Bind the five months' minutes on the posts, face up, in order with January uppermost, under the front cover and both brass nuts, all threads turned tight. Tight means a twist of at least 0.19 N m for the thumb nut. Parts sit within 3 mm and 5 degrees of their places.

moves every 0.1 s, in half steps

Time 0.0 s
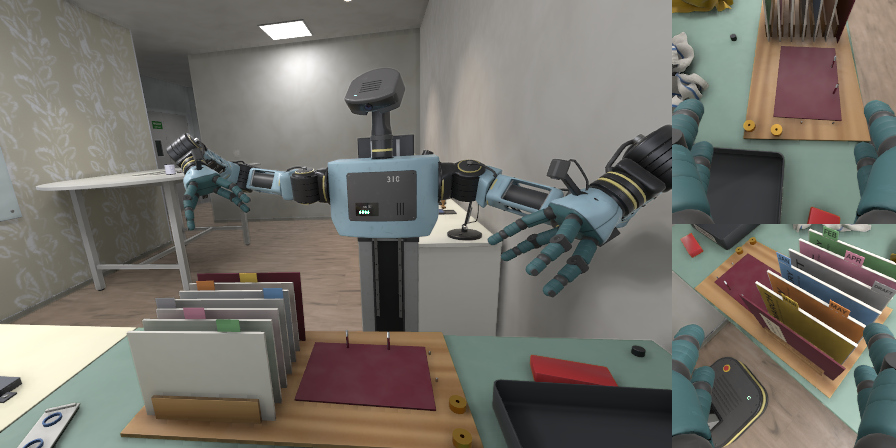C514 R431534433550565443418514444112t519434631i519566631m481566631r481434631e417525535 L568546363421562506509502600112t519566631i519434631m481434631r481566631e634547424

R502498502 L502498502
B504500494
B515499479
B528498461
R495504493 L495504493 B537497447
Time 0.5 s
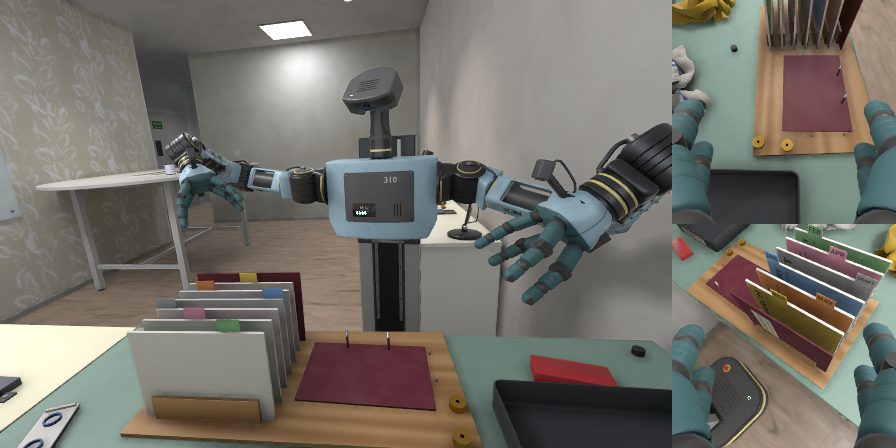C514 R424533435546565439414514450112t519434631i519566631m481566631r481434631e417525537 L555546355422561512517503599112t519566631i519434631m481434631r481566631e628547413

B540497443
B536497449
B526498463
B512499482
hold
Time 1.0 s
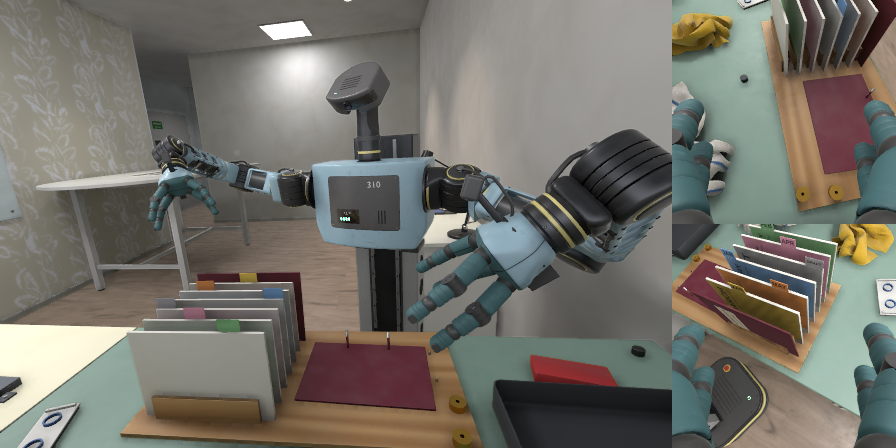C514 R410534437537565434408514462112t519434631i519566631m481566631r481434631e418525541 L528546340425562523530502595112t519566631i519434631m481434631r481566631e607547386

hold
hold
hold
hold
hold
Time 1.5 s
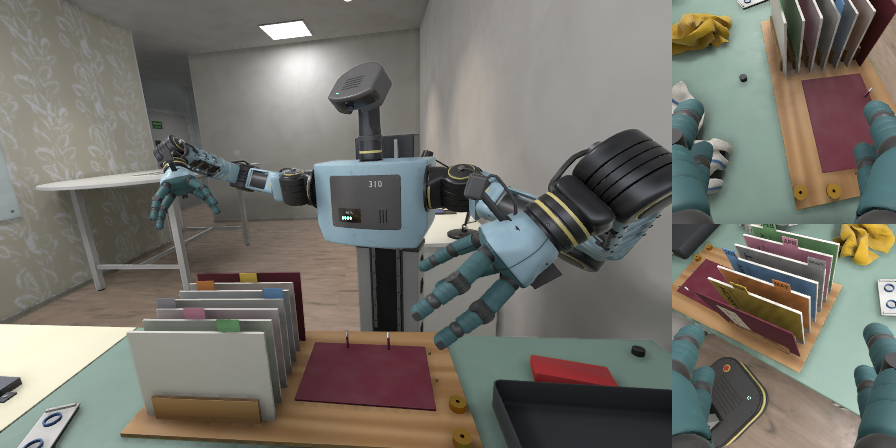C514 R411534437537565434409514462112t519434631i519566631m481566631r481434631e418525540 L529546340424562522530502595112t519566631i519434631m481434631r481566631e607547386

hold
hold
hold
hold
R510494500 L495500505t500495500i500505500m500505500r500495500
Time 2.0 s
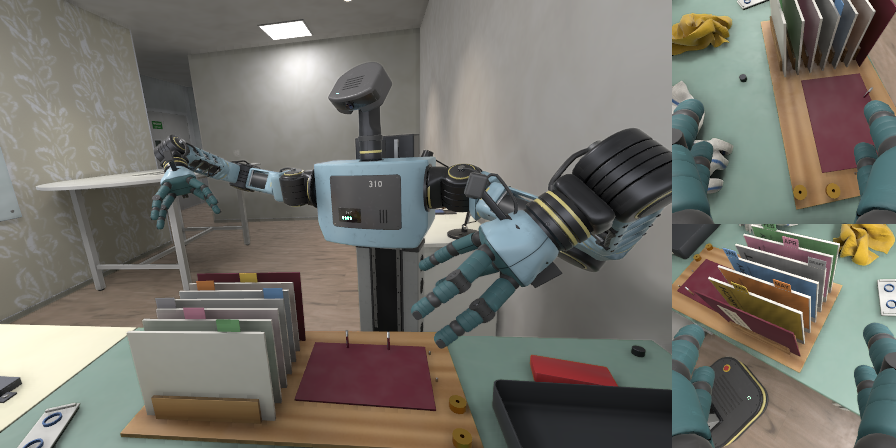C514 R411534438537565434409514462112t519434631i519566631m481566631r481434631e418525540 L529546340424562522530502595112t519566631i519434631m481434631r481566631e607547386

R524486500498498502500 L490500510t500488500i500512500m500512500r500488500
R541476499496496501500 L485500518500498500500t500488500i500512500m500512500r500488500
R555468498496494501500 L478500521500498498500t500489500i500511500m500511500r500489500
R568460496494494501500 L469502527500496498500t500489500i500511500m500511500r500489500
R578454493491494503500 L460502534t500489500i500511500m500511500r500489500
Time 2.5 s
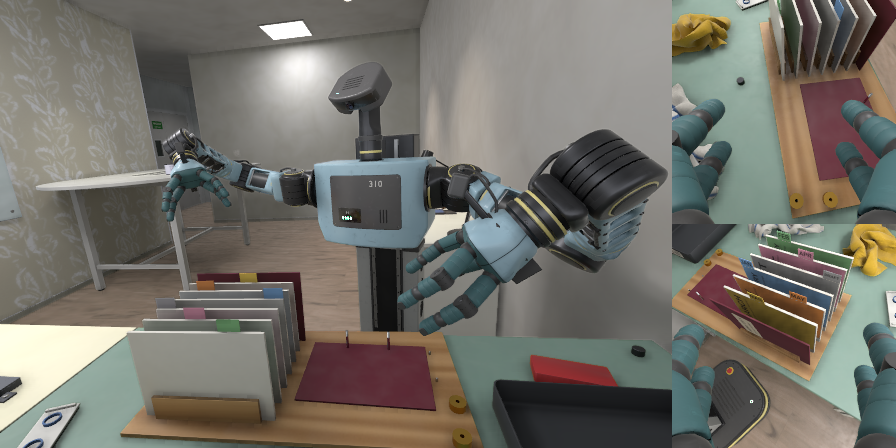C514 R420529437538564433409512460112t519434631i519566631m481566631r481434631e418525541 L525547344425562521529502596080t519547631i519451631m481451631r481549631e607548386

R589448493491492503500 L452504540498496498500t500489500i500511500m500511500r500489500
R597444493491492503500 L447504546498496498500t500489500i500511500m500511500r500489500
R601440491491490503500 L443504547499496496500t500489500i500511500m500511500r500489500
R603440492489490502500 L438504550501496496500t500488500i500511500m500511500r500489500
R603438492489490502500 L436504552501496496500t500488500i500512500m500512500r500488500
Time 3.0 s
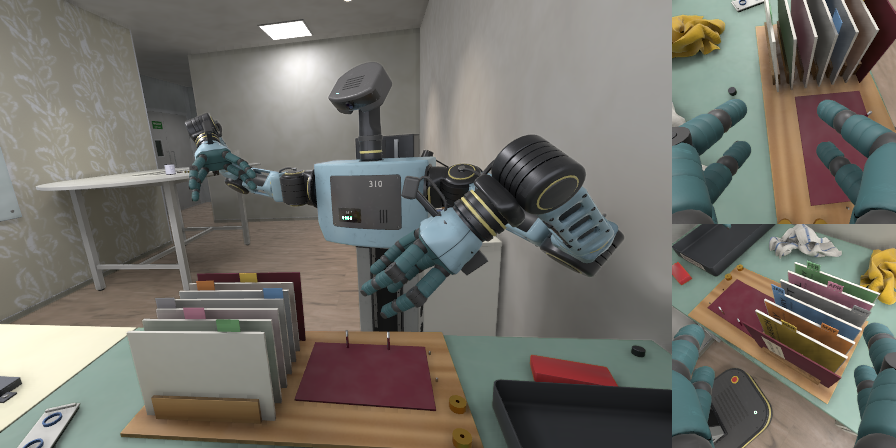C514 R438518435540561432411508454112t519434631i519566631m481566631r481434631e416525538 L514548352426564519526501597047t519530631i519467632m481467632r481533632e606549386

R605440492489490502500 L436502554500494498500t500487500i500512500m500512500r500488500
R605438492489490502500 L436504554498494498500t500487500i500513500m500513500r500487500
R605438492489490502500 L436504552498494498500t500494499i500513499m500513499r500487499
R605438492490490500500 L436504552501496496500t500494499i500506499m500506499r500494499
R603440492490490500500 L436504552501496496500t500497500i500506500m500506500r500494500
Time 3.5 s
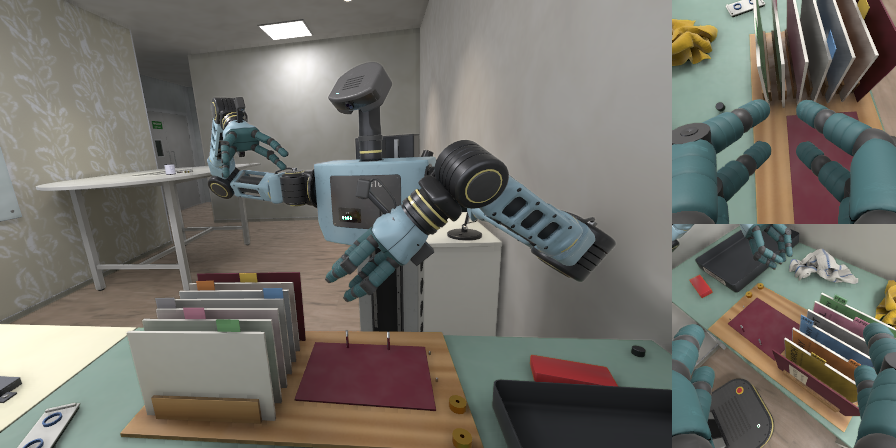C514 R458506433543558431414503449112t519434631i519566631m481566631r481434631e407525523 L501549362427567516522501597017t519516631i519482631m481482631r481518631e601550384

R603438490490490500500e463480353 L436504554501496496500t500496499i500505498m500505498r500495498
R605438490487490502500 L436504554498494498500t500489496i500517493m500517493r500483493
R605438490489490502500 L436504554498494498500t500497499i500505498m500505498r500495498
R607440492489490502500 L436502554498494498500t500493498i500511496m500511496r500489496
R607438492489490502500 L436502554501496496500t500506503i500493504m500493504r500507504
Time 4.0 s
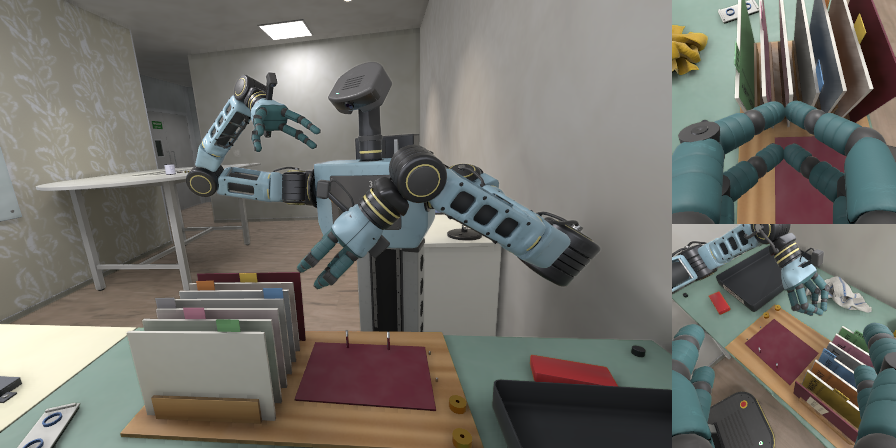C514 R478494431547554430418498443112t519434631i519566631m481566631r481434631e402519495 L488550372428569513519501598000t519508629i519494627m481493627r481507628e593550381

R605440492489490502500 L436504554501496496500t500506502
R601442493489492502500 L436504554501496496500
R594446494489492502500 L436504554498494498500m500497501
R586450495491492503500 L436504554498494498500
R576456495492492501500 L436504554498494498500
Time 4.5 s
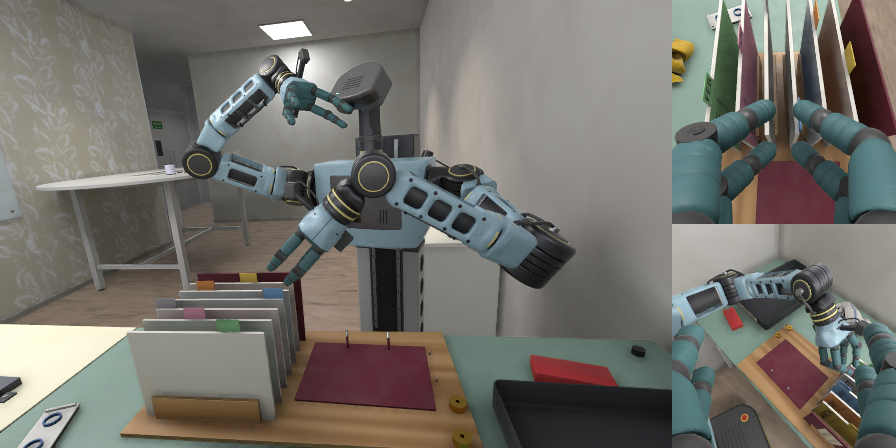C514 R496484429549551430421493439112t519434631i519566631m481566631r481434631e410504477 L476551382430571511516500599012t519514631i519486631m481486631r481514631e582550379

R562464497494494501500 L436504552499494496500
R547474498494496501500 L434504551
R531484499 L434508549501496496500
L433512547500496498500
L434514543500496498500
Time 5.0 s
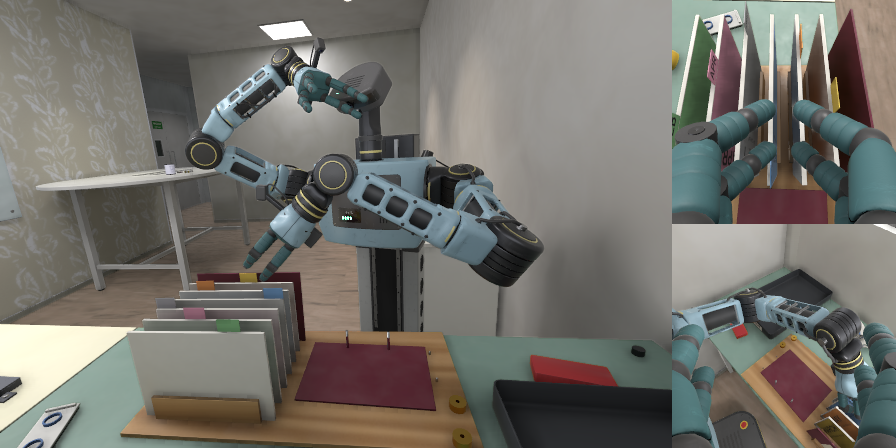C514 R503480428550550429422491438112t519434631i519566631m481566631r481434631e415498472 L462553391432572509513500599012t519514631i519486631m481486631r481514631e569548379

L437518538
R502498502 L440520532498496500500
L445522525498498500500
L454522518
L463520514
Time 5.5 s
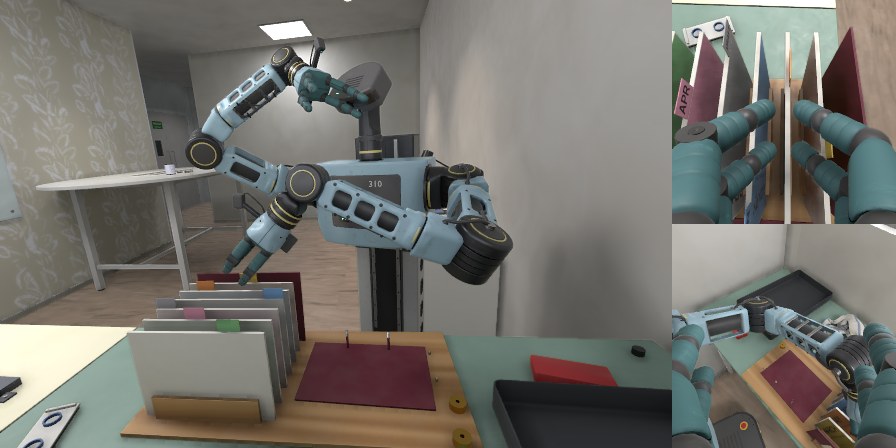C514 R503479428551549429422491438112t519434631i519566631m481566631r481434631e415497472 L451557396432573508511500599012t519514631i519486631m481486631r481514631e558547381

L472516509
L481512507
L489508504
L496504501
hold
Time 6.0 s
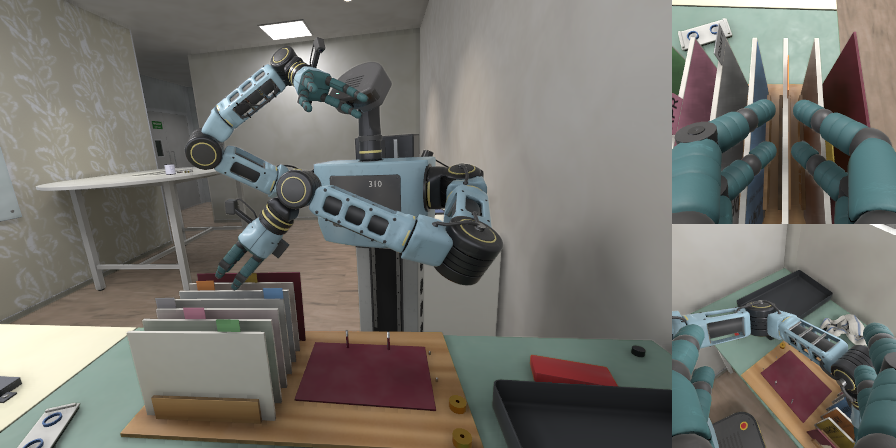C514 R503479428551549429422491438112t519434631i519566631m481566631r481434631e415498472 L447559397432573507511500599012t519514631i519486631m481486631r481514631e555548382

hold
hold
hold
hold
R506498503 L504498503
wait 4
L497508504500498500500
L491520505
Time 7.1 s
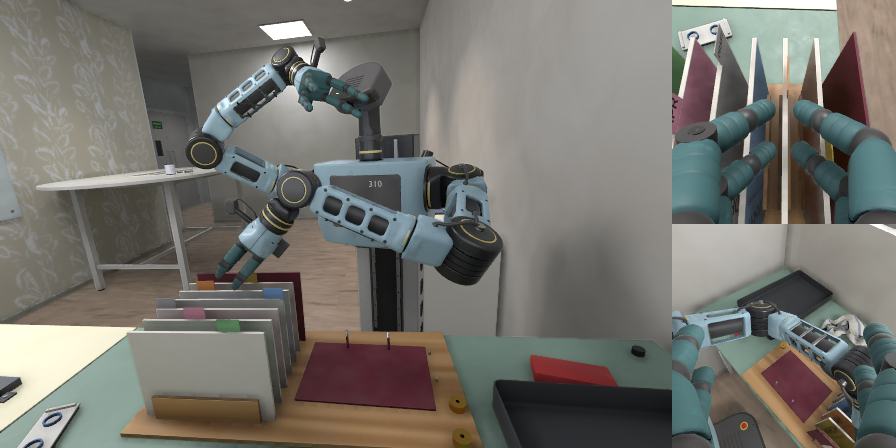C514 R504479428551549429422491438112t519434631i519566631m481566631r481434631e415497471 L447559397432573507511500599012t519514631i519486631m481486631r481514631e555548382

L485534505
L481544505
L481552505
L481554503
L483548503
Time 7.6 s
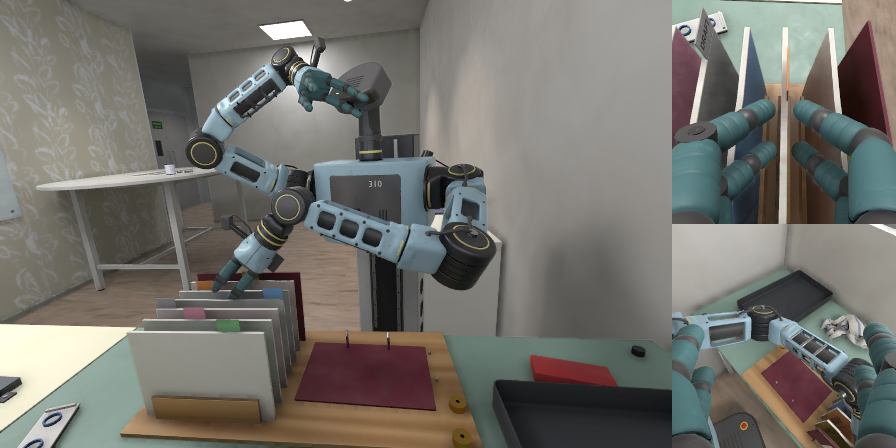C514 R504479428551549429422491438112t519434631i519566631m481566631r481434631e415497471 L444567398432573507510500599012t519514631i519486631m481486631r481514631e553551384

L485542503
hold
L495514503
hold
Lt500495500i500505500m500505500r500494500
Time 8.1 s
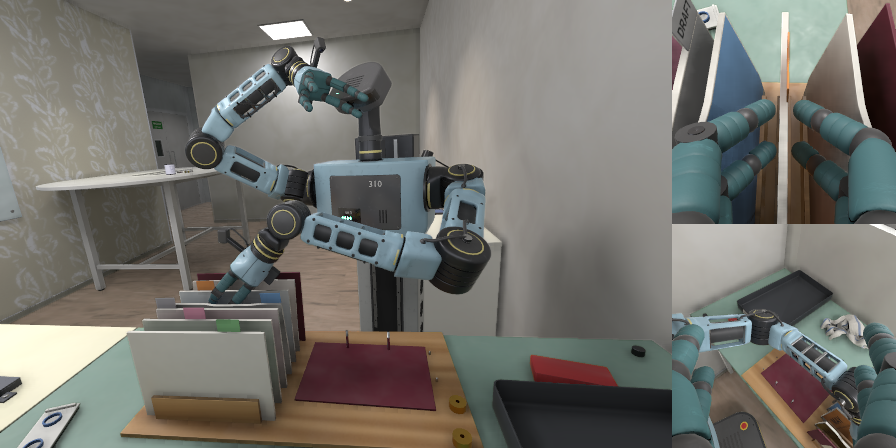C514 R504479428551549429422491438112t519434631i519566631m481566631r481434631e415497471 L441573398432573507510500599012t519514631i519486631m481486631r481514631e552553385

hold
Lt500495500i500506500m500505500r500494500
Lt500495500i500506500m500505500r500494500
Lt500499500i500502499m500502499r500497499
Lt500490495i500516491m500516492r500483491
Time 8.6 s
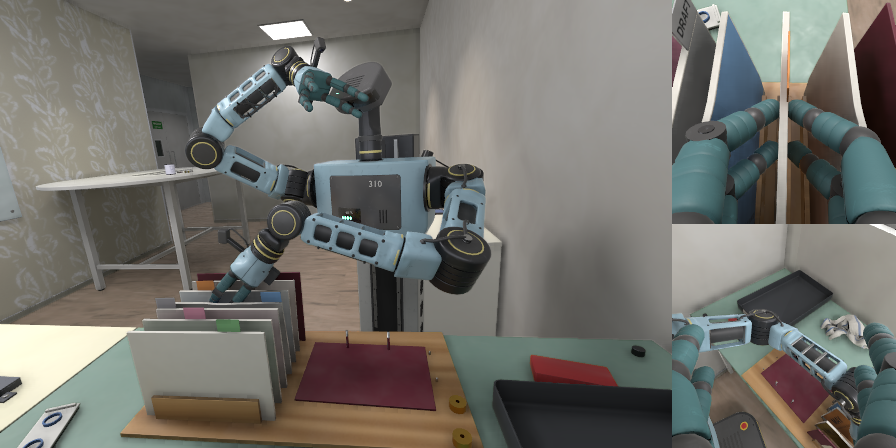C514 R504479428551549429422491438112t519434631i519566631m481566631r481434631e415497471 L441573398432573507510500599003t519509632i519490632m481490632r481509632e552553385

Lt500481488i500530480m500530481r500470480
Lt500476484i500537472m500537472r500464472
Li500536473
Lm500536473
Lt500478486
hold
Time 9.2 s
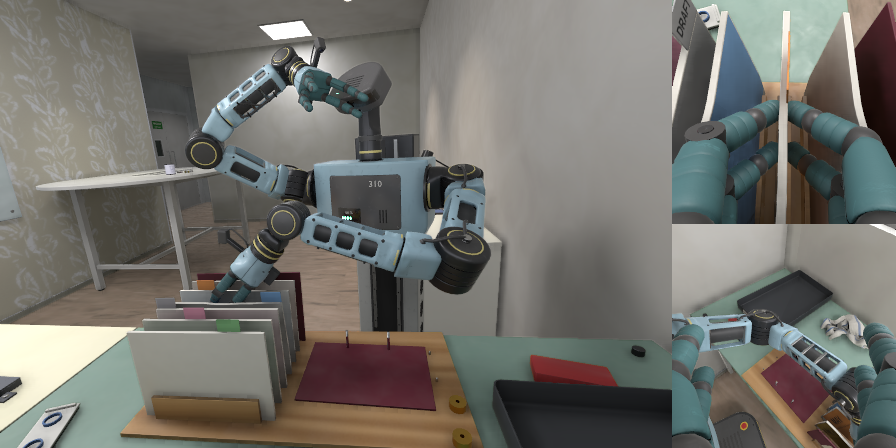C514 R504479428551549429422491438112t519434631i519566631m481566631r481434631e415497471 L441573398432573507510500599000t519507630i519492631m481492630r481507631e552553385

hold
L508486499
L514472498
L529444497
L545422498
L572412494e542478479
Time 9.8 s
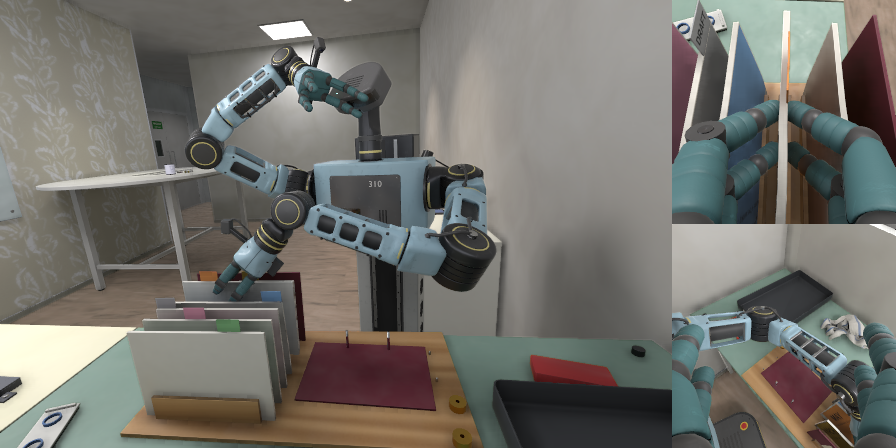C514 R504479428551549429422491438112t519434631i519566631m481566631r481434631e415497472 L445567397432573507510500599000t519507630i519492631m481492630r481507631e554551384

L599420491e567484475
L624442489
L641464486
R504498501500500500500 L649480486
L653488486
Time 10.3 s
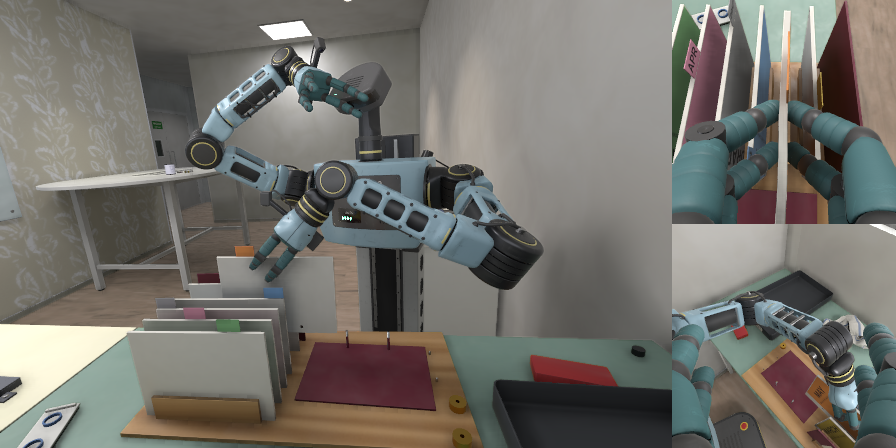C514 R504479428551549429422491438112t519434631i519566631m481566631r481434631e415497471 L467556395432573506510501600000t519507630i519492631m481492630r481507631e572550379

L653492484502500498500
L653494482507502497500
L647498473517502495500
R502500502 L636502463530502493500
L603506455544502492500
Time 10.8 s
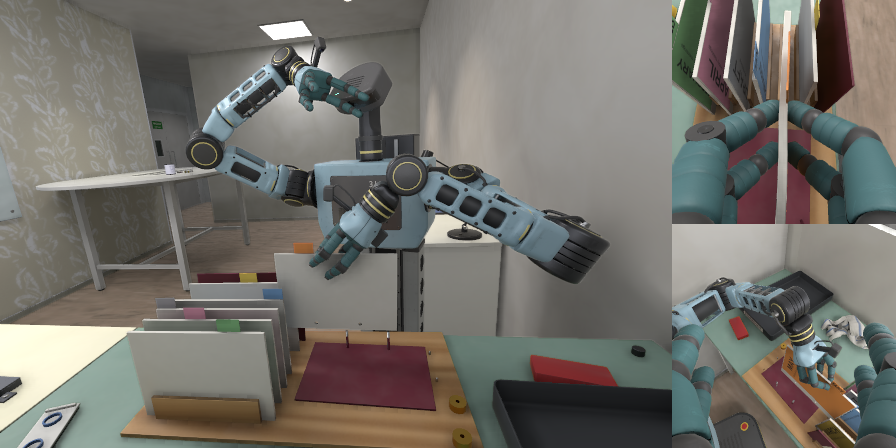C514 R504479428551549429422491438112t519434631i519566631m481566631r481434631e415498471 L495555390432573512510494599000t519507630i519492631m481492630r481507631e600550384

L568512449554502491500
L533518449560504492500
L511526449564502493500
L502532452565502491500
L500538455565502491500
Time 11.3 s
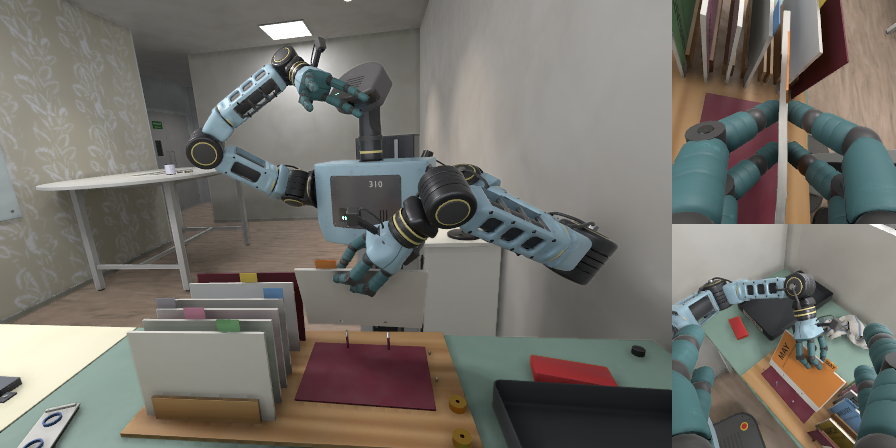C514 R504479428551549429422491438112t519434631i519566631m481566631r481434631e415497471 L504558381437566540510456589000t519507629i519492631m481492630r481507631e603553386

L499544459563502491500
L496550463562502493500
L497554469562502493500
L497558473562502493500
L498562477563502491500t500479487
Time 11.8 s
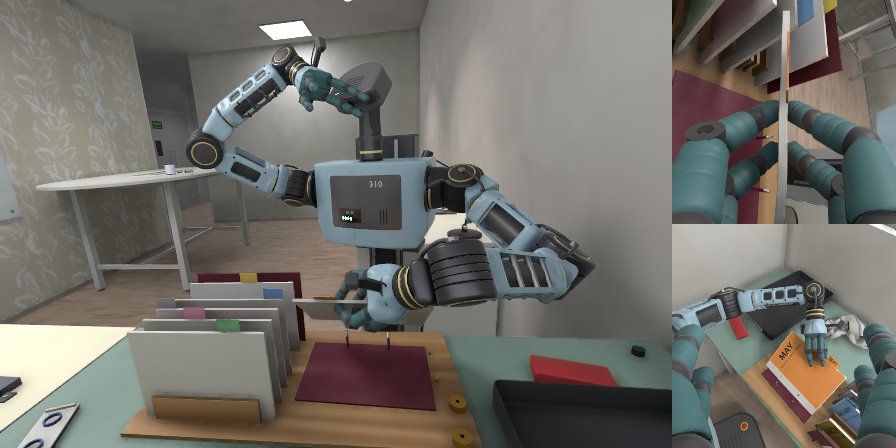C514 R504479428551549429422491438112t519434631i519566631m481566631r481434631e415497471 L503566374440548564509425565000t519507629i519492631m481492630r481507631e594559385

L499566482561502490500
L498570487558500492500
L499572494552500493500
L500568498538500494500
L500558502523500496500
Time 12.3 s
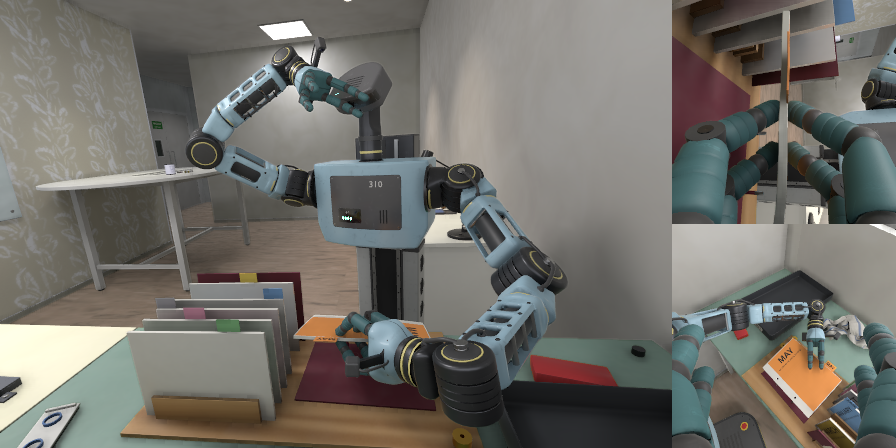C514 R504479428551549429422491438112t519434631i519566631m481566631r481434631e415497471 L503580371443521580505404529000t519507630i519492631m481492630r481507631e584565386

L500538502
L501520504504500499500
L502508502
hold
hold
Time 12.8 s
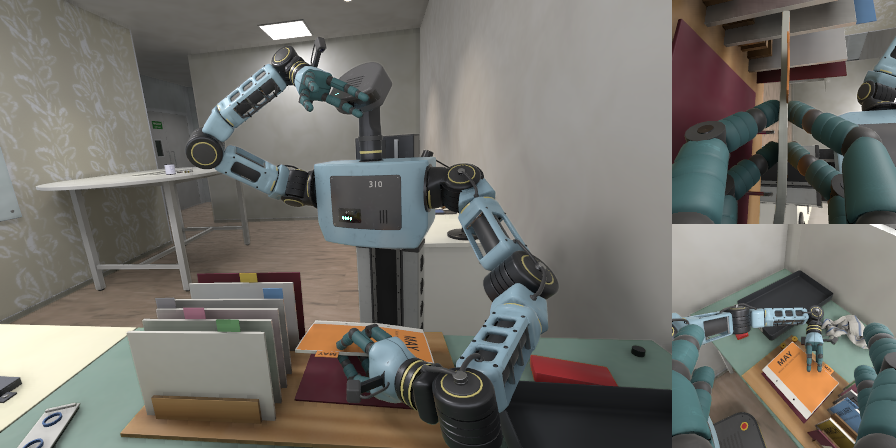C514 R504479428551549429422491438112t519434631i519566631m481566631r481434631e415497471 L503585371443517581504403524000t519507630i519492631m481492630r481507631e581567387

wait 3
L500498502
hold
hold
L497504504
L497508504500502500500
L497514504
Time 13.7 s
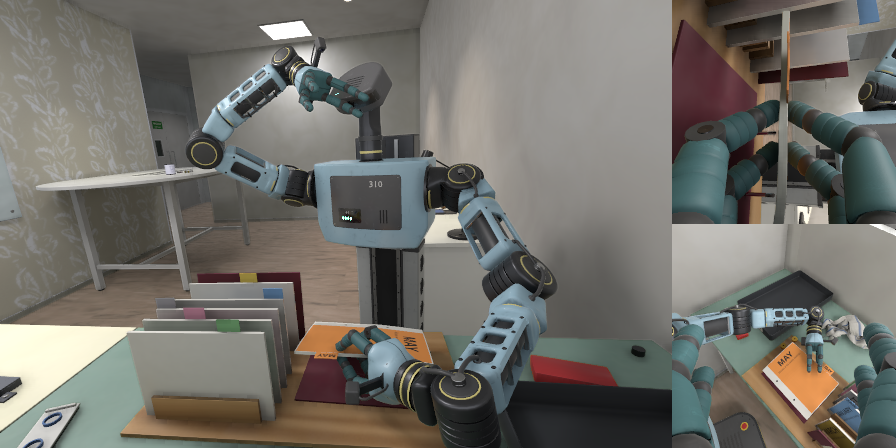C514 R504479428551549429422491438112t519434631i519566631m481566631r481434631e415497471 L503586371444518581504403524000t519507630i519492631m481492630r481507631e581567387

L499514504
L499516504
L500516502
L502518502
L502520502
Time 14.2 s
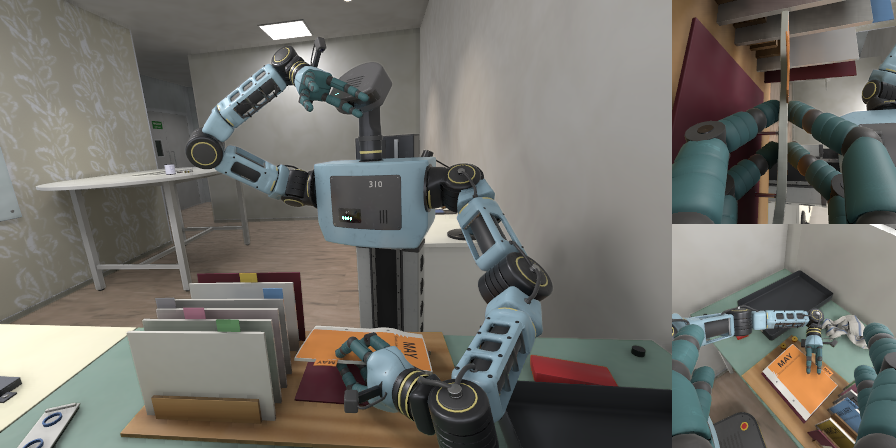C514 R504479428551549429422491438112t519434631i519566631m481566631r481434631e415497471 L503589371444517581504403524000t519507630i519492631m481492630r481507631e579567387

L502524502t500479488m500536472
L500524502
L500518502
hold
hold
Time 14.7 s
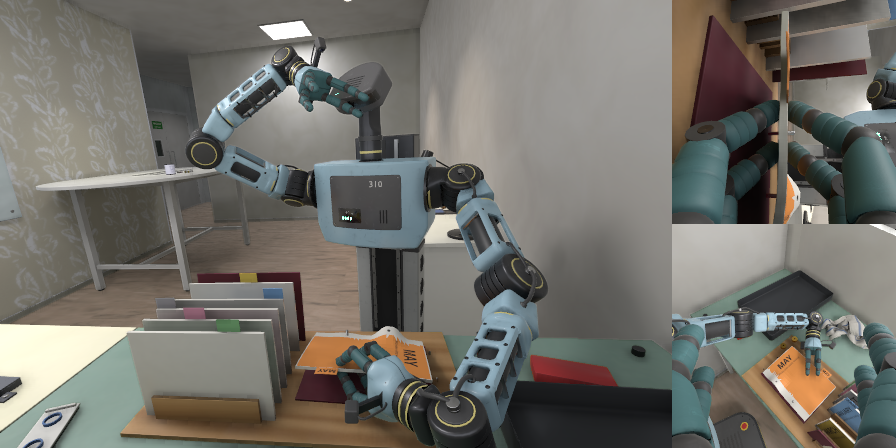C514 R504479428551549429422491438112t519434631i519566631m481566631r481434631e415497471 L502593371444517581504403524000t519507630i519492631m481492630r481507631e577568387

hold
hold
hold
L502498500502500500500
L502496500506500499500
L500496498508500499500
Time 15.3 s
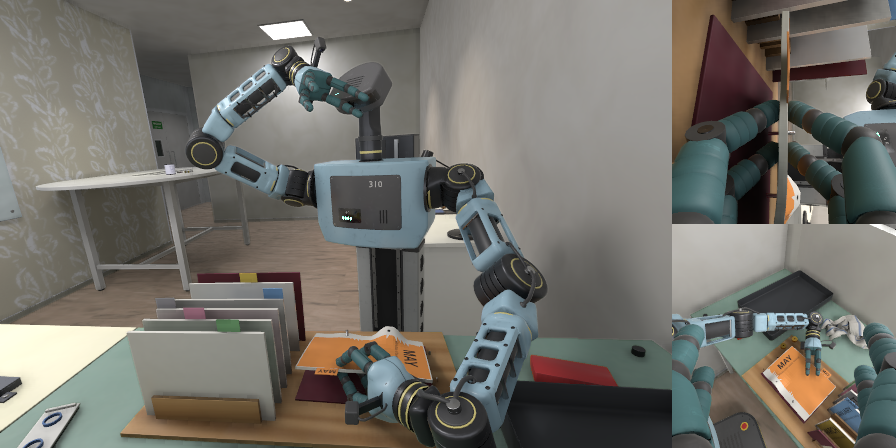C514 R504479428551549429422491438112t519434631i519566631m481566631r481434631e415497471 L502593371444517581504403523000t519507630i519492631m481492630r481507631e577568387

L500496498511500498500
L500496498511500498500
L500496500511500498500
hold
hold
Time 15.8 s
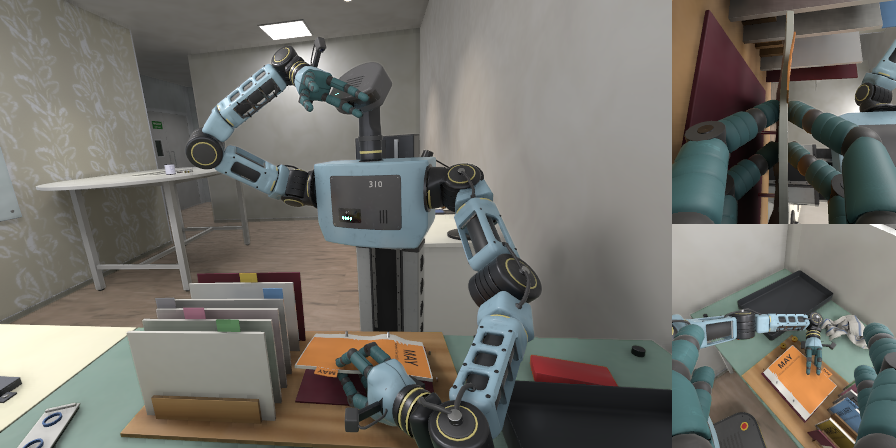C514 R504479428551549429422491438112t519434631i519566631m481566631r481434631e415497471 L502593370444512582503401517000t519507630i519492631m481492630r481507631e575568387

hold
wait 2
L502498502498500502500
L502500502494498501500
L504502503489498502500
L504504503486498502500
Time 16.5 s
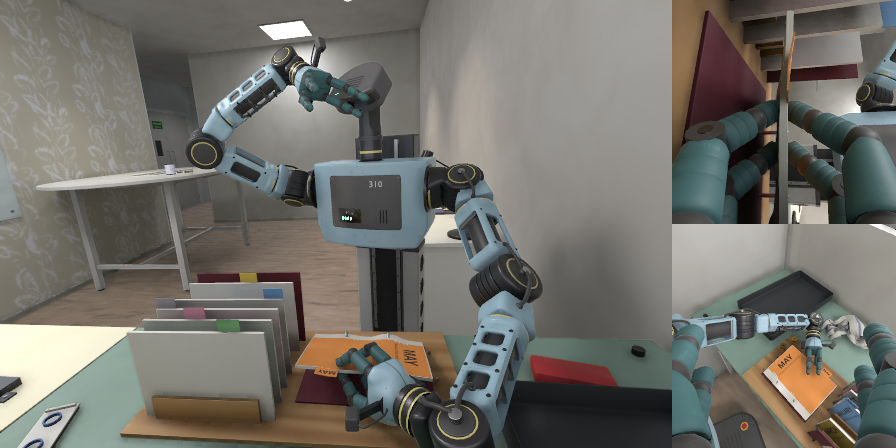C514 R504479428551549429422491438112t519434631i519566631m481566631r481434631e415497471 L502593370444513582503402518000t519507630i519492631m481492630r481507631e576568387

L504504503485498503500
L504504503487498502500
L502502502490498500500
hold
hold
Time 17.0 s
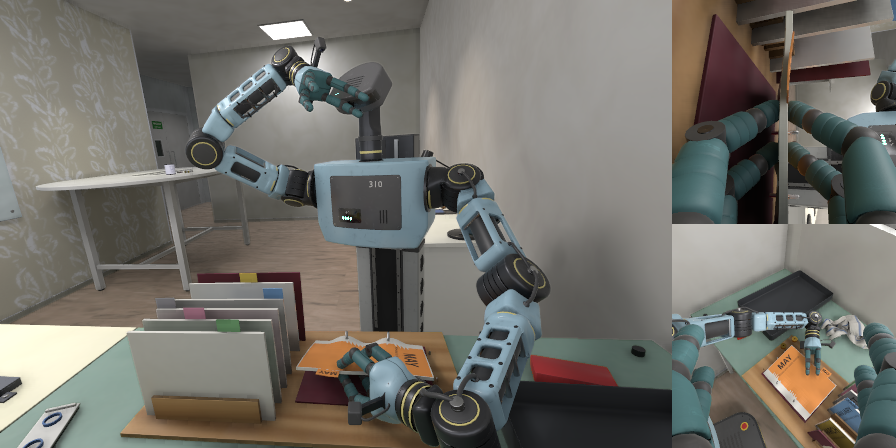C514 R504479428551549429422491438112t519434631i519566631m481566631r481434631e415497471 L503594370443519580503403526000t519507630i519492631m481492630r481507631e579568388

hold
L502500502
hold
hold
hold
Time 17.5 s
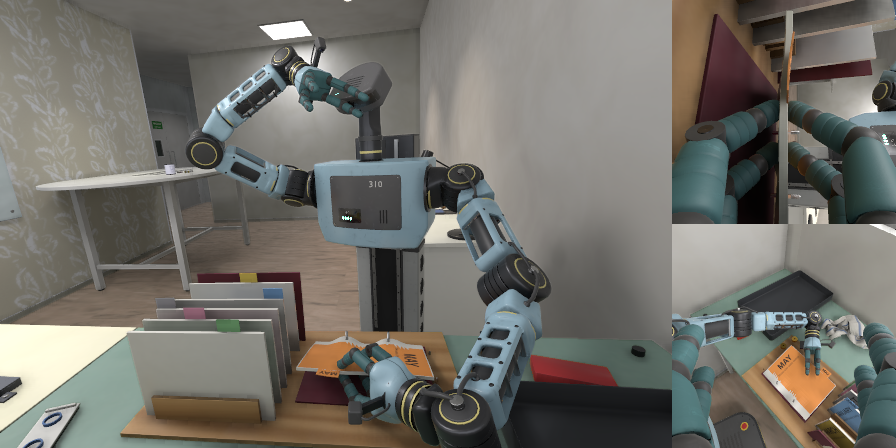C514 R504479428551549429422491438112t519434631i519566631m481566631r481434631e415497471 L503594370443520580503404526000t519507630i519492631m481492630r481507631e579568388

Lt500484492i500529481m500529480r500472481
Lt500495498i500511495m500511495r500489495
Lt500501500i500499500m500499500r500501500
Lt500503500i500497500m500497500r500503500
Lt500504500i500495500m500495500r500505500
